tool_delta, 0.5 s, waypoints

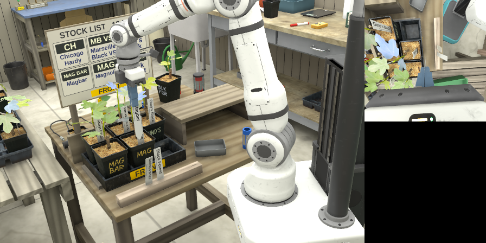R -189 523 1181, 0 100 0, 55 0 -83, 0. Base. Camera 822, -3 45 89, 100 7 0

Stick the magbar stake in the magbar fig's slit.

R420456524502499501500 B499500500
